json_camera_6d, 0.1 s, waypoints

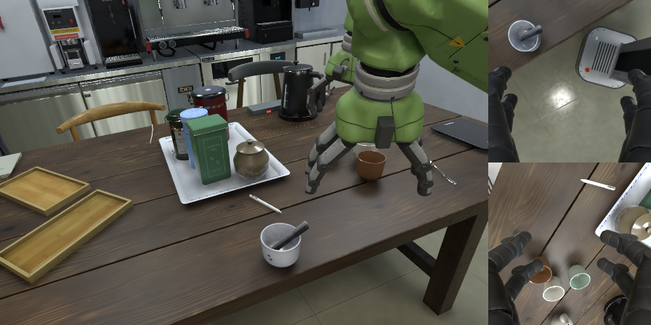R 206 -105 699, -11 80 59, -84 -40 37, 76, tips 18 -50 147, 18 42 144, -18 42 144, -18 -42 144. L 171 21 434, 15 69 71, 98 -1 -20, 126, tips 18 74 147, 18 -74 147, -18 -74 147, -18 74 147. Camera 527, -7 -87 -49
{"right": {"position": [0.206, -0.105, 0.699], "rotation": [-0.535, 0.454, -0.712, -0.837, -0.399, 0.375], "gripper": 0.076, "thumb": [0.018, -0.050, 0.147], "index": [0.018, 0.042, 0.144], "middle": [-0.018, 0.042, 0.144], "ring": [-0.018, -0.042, 0.144]}, "left": {"position": [0.171, 0.021, 0.434], "rotation": [0.132, -0.725, 0.676, 0.980, -0.005, -0.197], "gripper": 0.126, "thumb": [0.018, 0.074, 0.147], "index": [0.018, -0.074, 0.147], "middle": [-0.018, -0.074, 0.147], "ring": [-0.018, 0.074, 0.147]}}

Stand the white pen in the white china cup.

{"right": {"position": [0.170, -0.081, 0.713], "rotation": [-0.386, 0.546, -0.743, -0.913, -0.344, 0.221], "gripper": 0.051, "thumb": [0.018, -0.039, 0.140], "index": [0.018, 0.026, 0.130], "middle": [-0.018, 0.026, 0.130], "ring": [-0.018, -0.026, 0.130]}, "left": {"position": [0.174, 0.022, 0.432], "rotation": [0.132, -0.725, 0.676, 0.980, -0.009, -0.201], "gripper": 0.126, "thumb": [0.018, 0.074, 0.147], "index": [0.018, -0.074, 0.147], "middle": [-0.018, -0.074, 0.147], "ring": [-0.018, 0.074, 0.147]}}
